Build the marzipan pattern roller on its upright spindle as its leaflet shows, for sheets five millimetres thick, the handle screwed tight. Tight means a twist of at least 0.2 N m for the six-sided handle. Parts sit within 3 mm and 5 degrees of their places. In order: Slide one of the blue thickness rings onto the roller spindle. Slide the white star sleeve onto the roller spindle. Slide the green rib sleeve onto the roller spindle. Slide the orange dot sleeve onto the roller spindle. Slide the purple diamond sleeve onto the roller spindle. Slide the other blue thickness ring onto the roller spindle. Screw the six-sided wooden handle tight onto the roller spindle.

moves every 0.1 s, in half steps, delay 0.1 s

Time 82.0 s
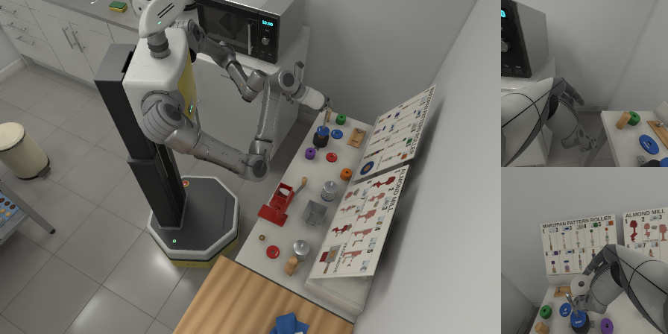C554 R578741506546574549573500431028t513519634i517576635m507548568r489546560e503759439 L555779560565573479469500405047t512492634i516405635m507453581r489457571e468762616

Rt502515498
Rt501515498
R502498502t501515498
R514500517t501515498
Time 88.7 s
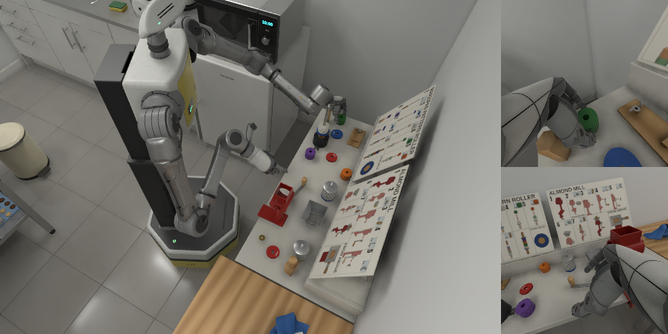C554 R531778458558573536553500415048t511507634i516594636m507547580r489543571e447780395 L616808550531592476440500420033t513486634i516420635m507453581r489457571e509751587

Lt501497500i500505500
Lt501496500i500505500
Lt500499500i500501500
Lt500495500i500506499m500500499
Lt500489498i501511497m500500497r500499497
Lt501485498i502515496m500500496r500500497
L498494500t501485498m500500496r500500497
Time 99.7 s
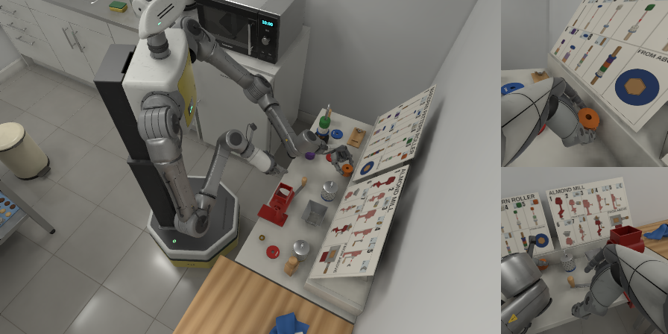C554 R531779457558573536553501415048t511507634i516594636m507547580r489543571e447780395 L607799469549567444425500434027t513481634i517424635m507453572r489456564e510758550

L433404556t501485498m500499497e494502585
L425404563t501485497r500499498e490500585
L423402563t501484497m500499498e491496577
L423402563t501484497m500499499r500498499e490492569
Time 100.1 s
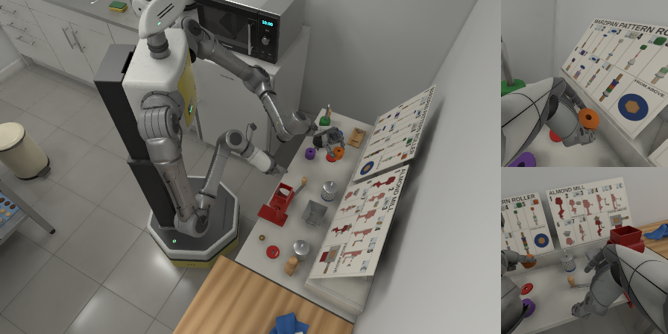C554 R531778458558573536553501415048t511507634i516594636m507547580r489543571e447780395 L594780479549567444425501434027t513482634i516424636m507452569r489455561e508759567

L425402565500498502500t501485498e492488563
L434404572t501485498e494484563
L443408583500498500500t501485498e492480567
L461414598500498500500t501485498e489472577
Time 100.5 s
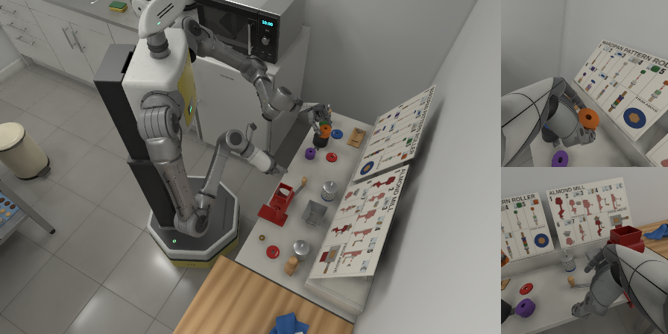C554 R531778458558573536553501415048t511507634i516594636m507547580r489543571e447780395 L578760493549567444425500434027t513481634i516424636m507451568r489453560e506757581

L482426608500496500500t501485498e486464586
L504444610t501484497e480462586
L517460603502496500500t501484497e477466580
L519474581t501484497e479472560
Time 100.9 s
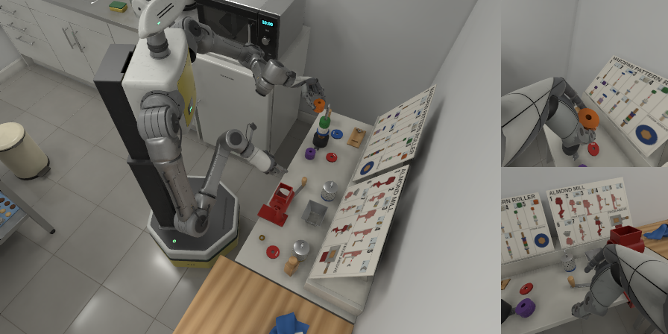C554 R531778458558573536553501415048t511507634i516594636m507547580r489543571e447780395 L574745514551566445426500432027t513482634i516424636m507451568r489453560e502750599

L515484553t501485498e485482537
L508490525500498500500t501485498e493490517
Lt501485498
Lt501485497
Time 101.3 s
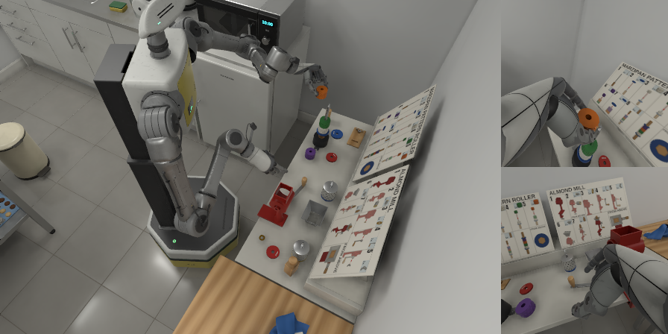C554 R531778458558573536553500415048t511507634i516594636m507547580r489543571e447780395 L578741527551567446427500431027t513481634i516424636m507451568r489453560e499746608

Lt501485497
Lt501485498
Lt501485498
L498498498t501485498
Lt501484498
Lt501485498
L496498498t501485498
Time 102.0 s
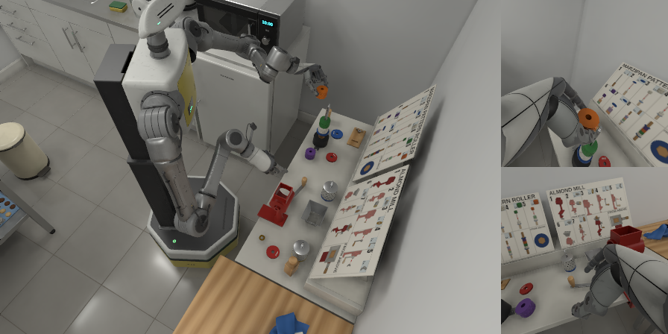C554 R531778458558573536553500415048t511507634i516594636m507547580r489543571e447780395 L578741527551567446428500431027t513481634i516424636m507451568r489453560e499746608

Lt501485497
Lt501485497
R507504507500498498500 L505498491t501485497
R522512522500496498500 L520500476t501485498
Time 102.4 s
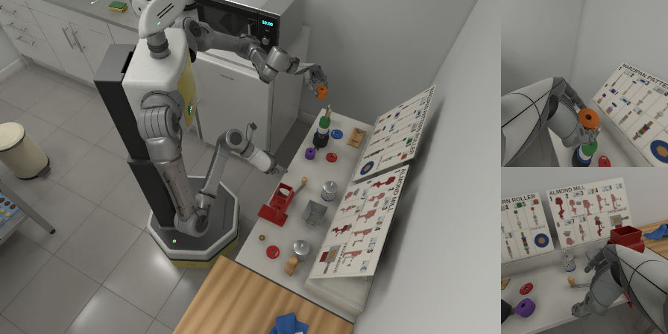C554 R531778458558573536553500415048t511507634i516594636m507547580r489543571e447780395 L578741527551567446428500431027t513481634i516424636m507451568r489453560e499746608

R544524540500494500500e538500523 L533502463t501485498
R565536556500492500500e555500531 L538504456t501485498
R578546569502488498500e562500541 L529510465t501484498
R585550577502486498500e562500547 L514520481t501485498
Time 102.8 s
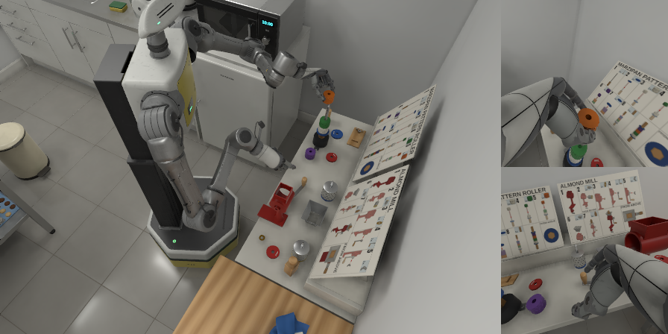C554 R542785468556573539557500418048t511507634i516594636m507547580r489543571e454780400 L585742519551567446428500431028t513482634i516424636m507451568r489453560e504746601

R583546577502488498500e563494549 L501524494t501485498
R575540572502488498500e558490547 L496530500t501485497
R561534557502490500500e548492540 L496546500t501485497
R544524540502492500500e535494529 L498568500t501485497
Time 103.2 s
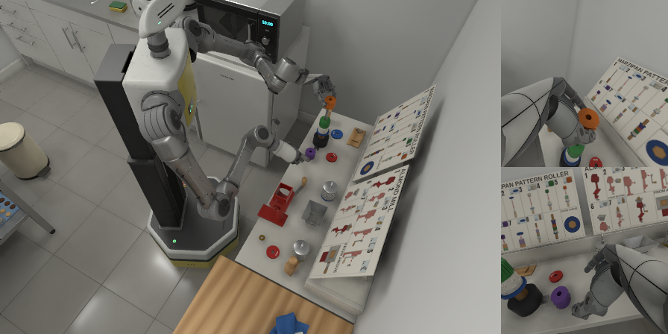C554 R559795484554572544564500423048t511507634i516594636m507547580r489543571e467779410 L586749518551567446428500431027t513481634i516424636m507451568r489453560e504748599

R524512522 L498576498t501485498
R509504509 L496572498t501485498e472528501
L496556498t501485498e478520502
L496538500t501485498e486512499
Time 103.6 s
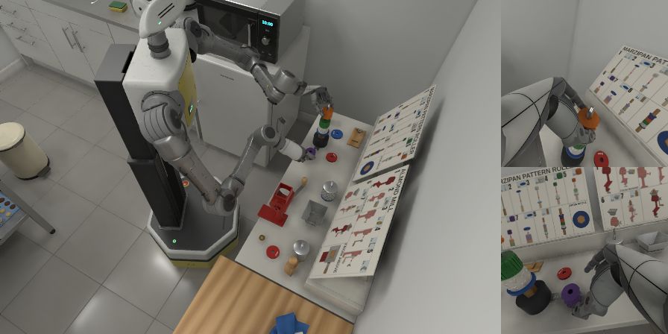C554 R564798488552572546565500424048t511507634i516594636m507547580r489543571e472779414 L586764518551567446428500431028t513482634i516424636m507451568r489453560e498755599

L496524498t501485498
Lt501485498
R498498498 Lt501485498
Lt501485498
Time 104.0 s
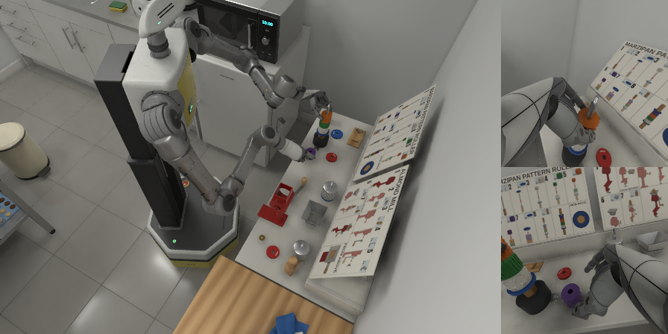C554 R564798488552572546566500424048t511507634i516594636m507547580r489543571e471778414 L586769518551567446428500431028t513482634i516424636m507451568r489453560e496757599

Lt501485498
Lt501485497
Lt501485498i502514497
L498498500t501489499i501507499
Lt499501502i500494502m500501504r500501502
Lt497515502i499476502m500501506r500502505
Lt496523500i500470499m500499508r500503508
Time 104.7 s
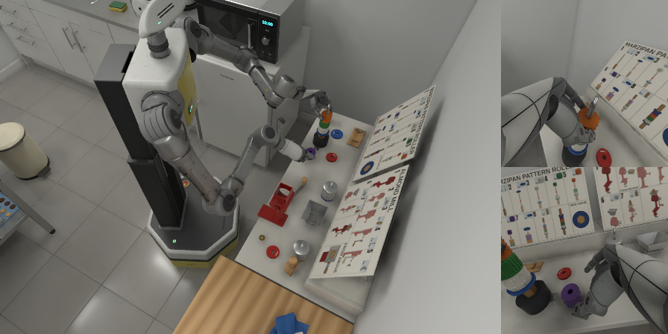C554 R564798488552572546566500424048t511507634i516594636m507547580r489543571e471778414 L586768518551567446428500431028t513481635i516422636m507452569r489453561e496757599

Lt496523497m500500507r500503507
Lt498515497i501487497m500500506r500501506
Lm500501504
hold
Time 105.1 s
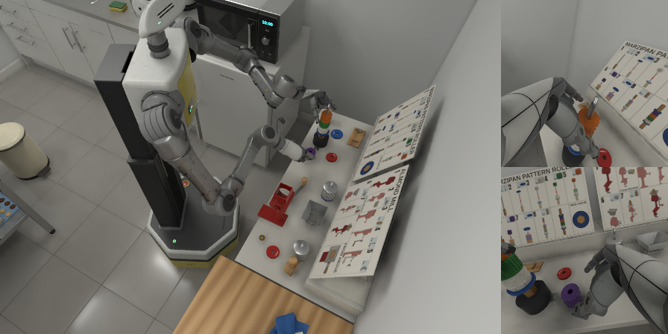C554 R564798488552572546565500424048t511507634i516594636m507547580r489543571e471778414 L586768518551567446428500431069t509507634i516391635m507452578r489457570e496757599

R500500500 L496496500t500497501i499503501
R504506504t500503500i500497500 L483492514t501493501i499507501
R509514507 L467488533t502490501i500510501
R513522513t500503500 L451486557t501490500i500510500e461490558
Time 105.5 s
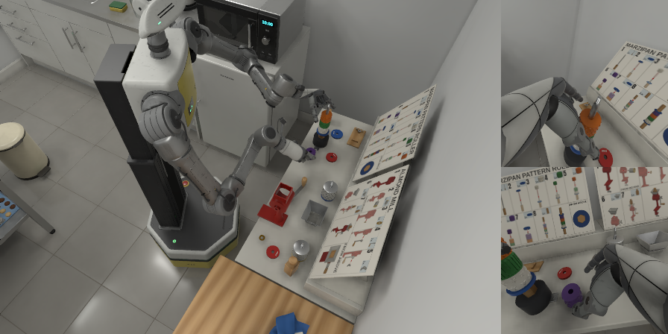C554 R565799489552572546566500424046t512508634i516593636m507547580r489543571e472778415 L584768520551567446428500431065t510505634i516395636m507453580r489457571e495757600

R516526517t500503500i500497500 L444492573502502502500t501491500i500510499e450482573
R518528518 L461522584506504503500t502491497i500510495e444478575
R520528516t500502500i500497500 L491554583510506505500t502491494i500508494e451476563
R517524515t500502500i500497500 L536572563515510509500t502493494e487474533
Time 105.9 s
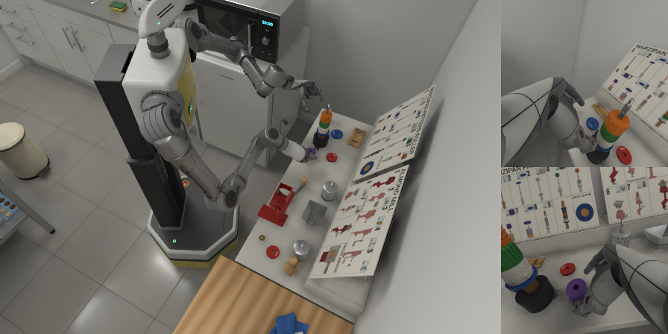C554 R569805492553572546566500424041t512511634i516589636m507547580r489543571e473779418 L575770536549569447427501432044t512492633i516409633m507453580r489457571e484754614

R513518511500500500500i500496500 L575570533517514511500t501496497i500501500e530474501
R506510503t500502500i500496500 L603558505517516511500t500495500i500505499m500500499r500500499e566474472
Rt500502500i500495500 L613546486517518511500t500500499i500501498m499500500r501500500e584472452
R498498496t500502500i500494500 L610540476515526511500t500498500i500502500m500500499e588466446
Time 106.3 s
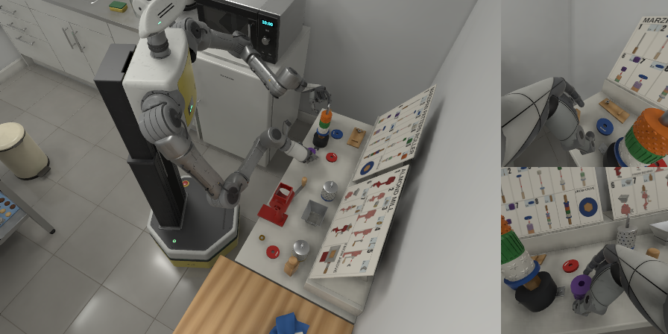C554 R571808495552572546565500424037t512513634i516585636m507547580r489543571e475779421 L592785542538578451420502441035t513485629i516414630m507453580r489457571e488749616

Rt500502500i500494500 L602538473515536511500t500493499i501505500m500500497r500500497e584460448
Rt500502500i500493500 L574534477511544507500t500501499i500499499m500500501r499500500e569456462
Rt501503500i500493500 L549528482508548503500i500497499m500500501e554450477
Rt501504500i500493500 L523522488506552501500m500500502r500500502
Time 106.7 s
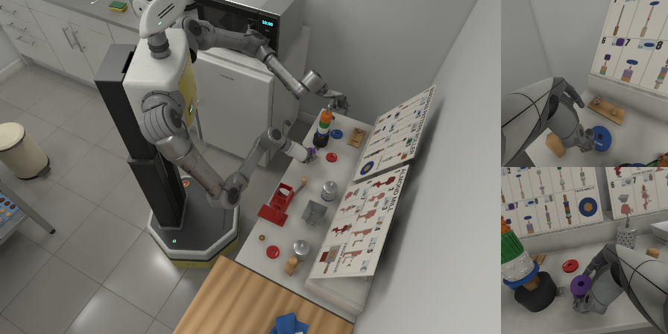C554 R571808494552572546566500424031t513515634i516577636m507547580r489543571e475779421 L610794537519585451406500465033t514483627i517415629m507453579r489457570e504741607

Rt500501500i500497499 L505520490504552502500
Rt500506499i500492498m500500499r500500499 L495518490502552500500
Rt501512499i502488497m500500497r500500497 L493516491500550500500
R498486498t501516497i502485496m500500496 L495510494500540502500
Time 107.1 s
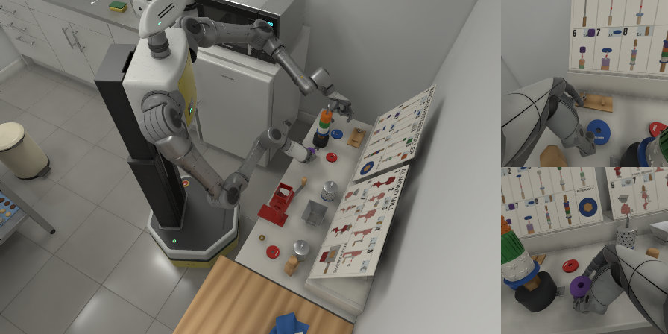C554 R571808494553572546565500424029t513516634i516574636m507547579r489543571e475779421 L610800535499586449400500502037t513486627i516413629m507453580r489457571e513728605

R500468498t501516497r500500497 L502504504504526500500e554416453
R500456500500498500500t501517497i501484496m500500497r500500497 L498500500504520500500e533458461
R500438502500496500500t501516498m500500497r500500497e523486492 L489500493502514502500
R502418504500492500500t501516498m500500497r500500497e531482489
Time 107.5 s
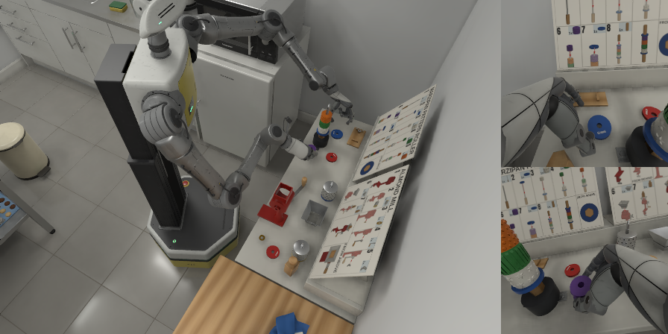C554 R571802495552572546566500425028t513517634i516574635m507547575r489543567e476778421 L611802535490586450402501521037t513486627i516413629m507453580r489457571e523712599

R509396507500486500500t501516498m500500497r500501497e543472486
R515380509500482500500t501516498m500500497r500501497e553464487
R519372510500478500500t501516498m500500497r500501497e561454487
R519370512500474500500t501516498m500500497r500501498e567448484
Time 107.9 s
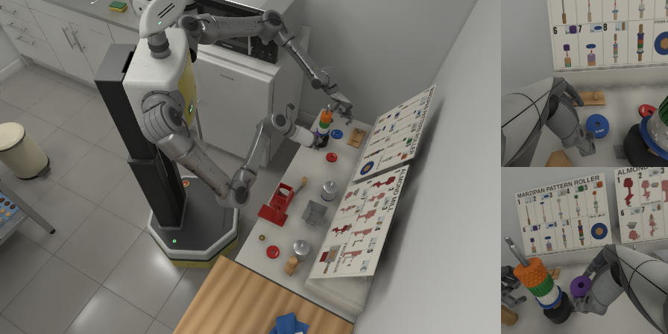C554 R574780497547572551574500432028t513516634i516573635m507547571r489544563e484773418 L610802535488586451403500523037t513486627i516413629m507453580r489457571e523712598

R521372514500470500500t501516498m500501498e569440484 Le505500491
R526374516500468500500t501516498m500501498r500502499e571432482
R528386518500466500500t501516498m500501499e564430480 L498494496
R526406516500466500500t501516498e555434481
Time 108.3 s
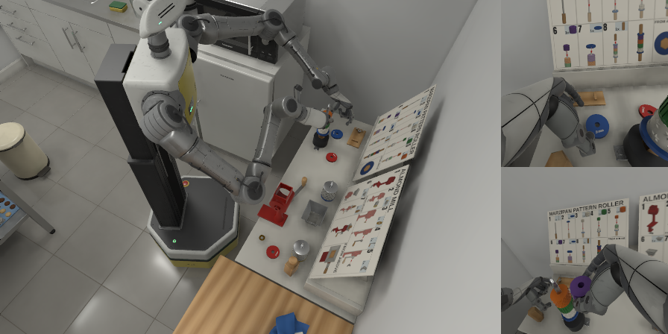C554 R579754501535572560587500450029t513516634i516573635m507548568r489546561e498760415 L610802535488586451403499523037t513486627i516413629m507453580r489457571e524711597

R519432512502472498500t500516498e539448484
R515456509502480498500t500516498
R506478503502488500500t500516498
Rt500517498
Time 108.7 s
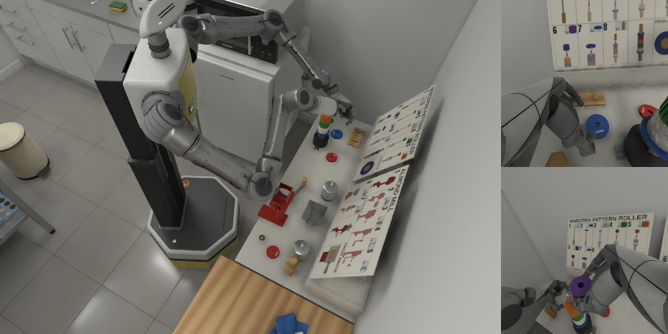C554 R583741504523572565594500467029t513516634i516573635m507548568r489547560e507749412 L610802535488586451403499523037t513486627i516413629m507453580r489457571e524711597

R498498496500500500500t500517498
Rt500516498
Rt500516498
Rt500516498
R498500498t500516497 L494496497
R498500496t500516497 L493494495
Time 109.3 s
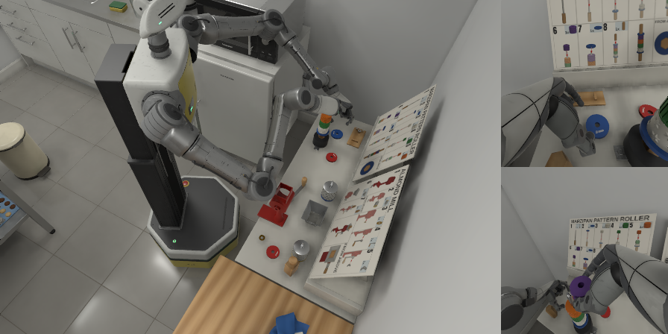C554 R583741504523572566595500467029t513516634i516573635m507548568r489547560e507749412 L610802535488586451403499523037t513486627i516413629m507453580r489457571e524711597

Rt500516497i503485496
Rt500516498
Rt499516498
Rt500516498
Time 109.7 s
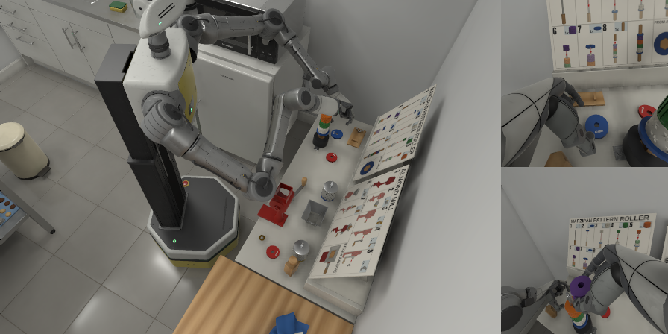C554 R583741504523572566595500467029t513516634i517573636m507548568r489547560e507749411 L610801535488586451403499523037t513486627i516413629m507453580r489457571e524710597

R501498510t500517498
R509500529t500517498
R516504545t500516498
R519506553t500516498
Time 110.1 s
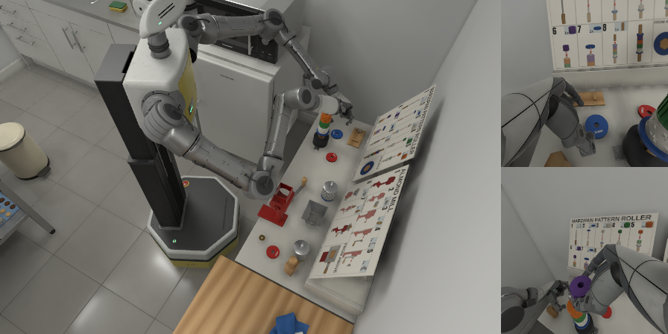C554 R584742506523572566595500467029t513516634i517573635m507548568r489547560e508748414 L610801534488586451403499523037t513486627i516413629m507453580r489457571e524710597

R514510543t500516498
R506520522t500516498
R500528504t500517497 L496496496
R498534498t500517497e490512497
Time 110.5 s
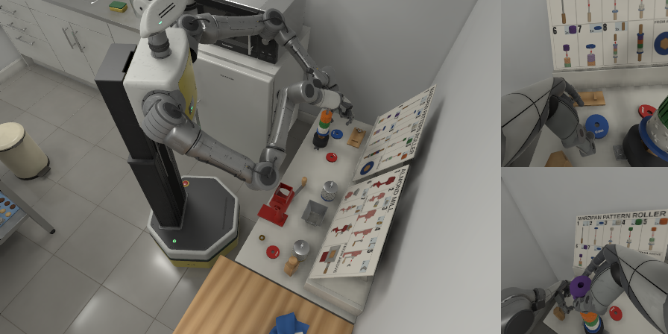C554 R587745515522572565595500467029t513516634i517573635m507548568r489547560e510749422 L610802535488586451403499523037t513486627i516413629m507453580r489457571e524710597

R498542498t500516498
R498552498t500516498
R496552498t500516498
R496540498t500516498
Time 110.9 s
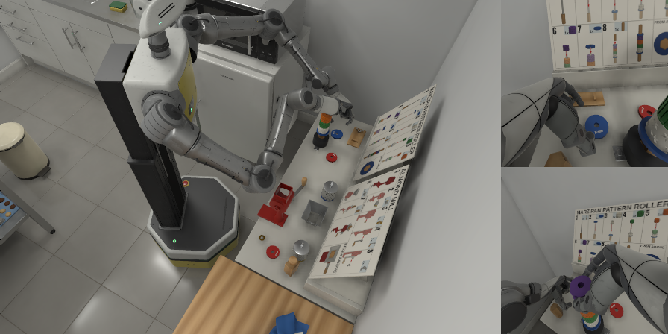C554 R587754515523572566595500467029t513516634i517573635m507548568r489547560e507753421 L610801535488586451403499523037t513486627i516413629m507453580r489457571e524710597

R496522498t500516498
R498508496t500517498
Rt500517498
Rt500516498
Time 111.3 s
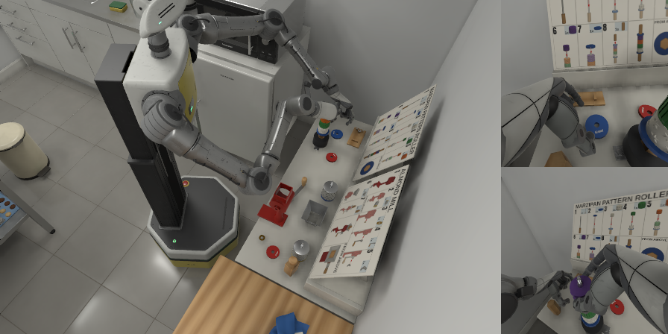C554 R587760515523572566595500467029t513516634i517573635m507548568r489547560e504756422 L610801535488586451403499523037t513486627i516413629m507453580r489457571e524710597

Rt500516498
Rt500516497 L495500494
Rt500516497 L495506492
Rt500516498 L493512489
Rt500516498 L493516487
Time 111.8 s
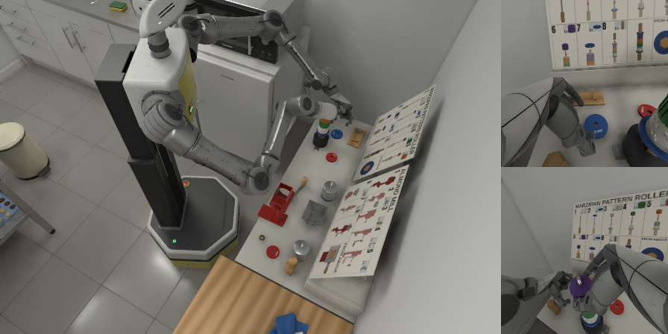C554 R587760515523572566595500467029t513516634i517573635m507548568r489547560e504756421 L610803534488586451403499523037t513486627i516413629m507453580r489457571e524711597

Rt500516498 L492522483
Rt500516498 L492526479500500498500
Rt500516498 L492526479
Rt500516498 L492526481
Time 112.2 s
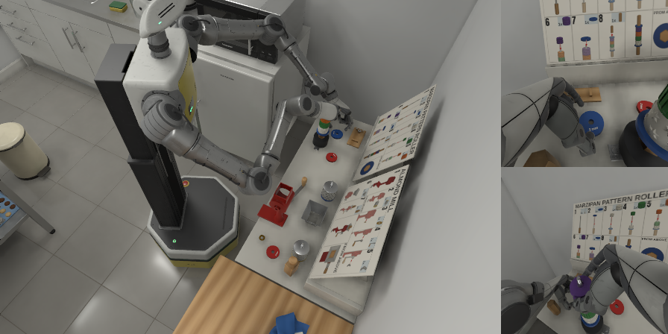C554 R587760515523572566594500467029t513516634i517573635m507548568r489547560e504756421 L609808531488586451403500523037t513486627i516413629m507453580r489457571e525715594

Rt500516498 L492524481
Rt500516498 L493518485
Rt500516498 L493510489
Rt500516498 L495504494
